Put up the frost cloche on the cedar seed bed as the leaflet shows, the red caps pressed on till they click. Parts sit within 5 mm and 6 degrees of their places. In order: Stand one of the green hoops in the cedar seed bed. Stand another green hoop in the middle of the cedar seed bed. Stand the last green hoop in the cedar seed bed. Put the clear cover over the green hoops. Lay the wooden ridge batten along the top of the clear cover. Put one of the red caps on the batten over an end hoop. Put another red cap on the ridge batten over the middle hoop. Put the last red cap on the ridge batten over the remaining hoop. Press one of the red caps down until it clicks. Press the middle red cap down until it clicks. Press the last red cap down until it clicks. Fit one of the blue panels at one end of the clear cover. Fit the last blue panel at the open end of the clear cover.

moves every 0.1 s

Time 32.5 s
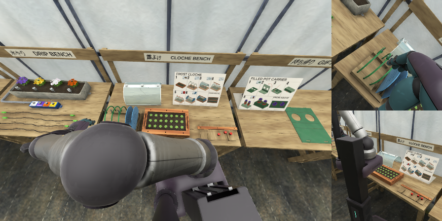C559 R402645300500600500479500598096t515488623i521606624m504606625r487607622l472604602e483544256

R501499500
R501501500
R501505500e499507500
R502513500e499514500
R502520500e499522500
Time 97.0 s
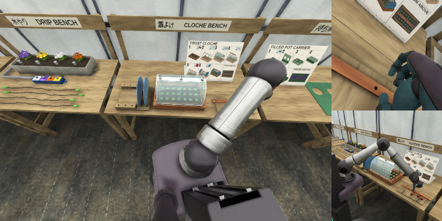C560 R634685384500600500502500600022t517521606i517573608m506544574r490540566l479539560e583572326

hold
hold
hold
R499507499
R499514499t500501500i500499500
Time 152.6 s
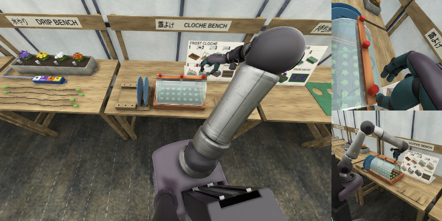C560 R563629395482598511418479553030t515524624i524569625m507569625r490540566l479539560e559542311

hold
Rt504502501i500505500m500501500
Rt527514498i501523500m500512503r500500505l500500501
Rt547534486i502546493m500542502r498509535l499500516
Rt548552469i503563476m499561493r494551554l493521540
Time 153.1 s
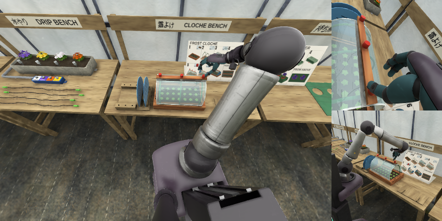C560 R563629395482598511418479553040t551543619i525602624m507595630r490540586l478538568e559542310

Rt523561457i502550473m498568475r492595532l483562538
Rt496551461i500527481r493596498l481578513
Rt487531476i500509492r498560477l486560491
Rt495510491i498499502m499505496r501516489l495525487
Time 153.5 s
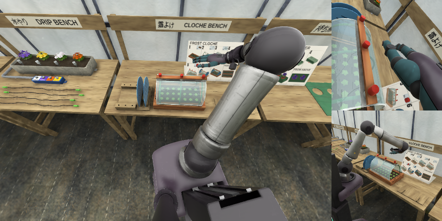C560 R563629395482598511418479553029t560601575i527641600m505651605r482642601l460615593e559542310

Rt497495504i494479517m499479514r501496503l500505496
Rt493478513i490447528m499431520r503452521l503481510
Rt481464513i492421522m501400488r505411500l511440507
Rt469455502i497428508m502417459r507410463l517425479
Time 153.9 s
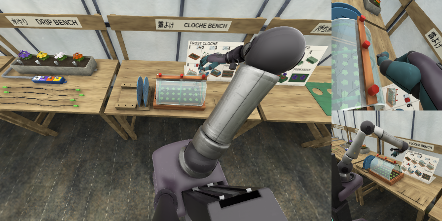C560 R563629395482598511418479553000t547577588i516579629m503565614r485573616l467578604e559542310

Rt471463495i500456498m503459455r506445450l513445461
Rt480478492l509479462
Rt491490497i500497499m500498492
Rt496497496i501497499m500500494r500500494l501499494
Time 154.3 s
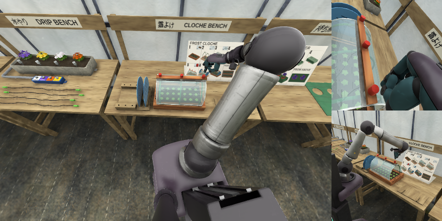C560 R563629395482598511418479553000t523546583i517551625m506543578r490540570l477539561e559542310

R500503499t498498498i501496499
R500508499
R500512499
R500513499t499500499
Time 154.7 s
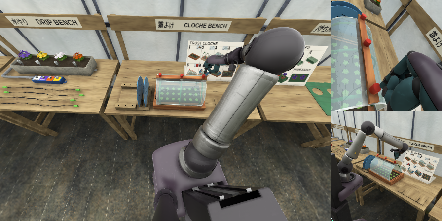C560 R563632395482598511418479553000t522544581i518548625m506544574r490540567l478538560e560543311

R500512499
R500511499
R500510499
R500511499
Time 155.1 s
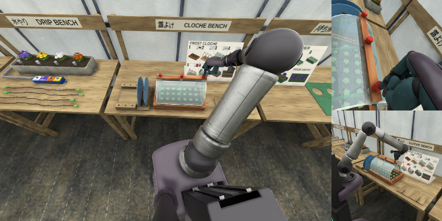C559 R563634396482598512418478553000t521544580i518548624m506544574r490540567l478538560e561544313

R500514499
R500516499i499500500
R501517499i499501500
hold
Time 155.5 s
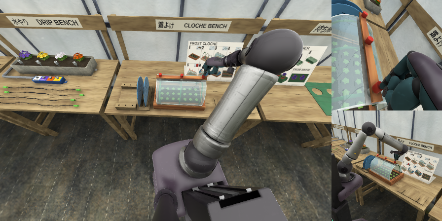C559 R563635396481597512418478552000t521544580i517547624m506544574r490540567l478538560e561545314

R501514499i499502501
R500509499
R500503499
R500498499
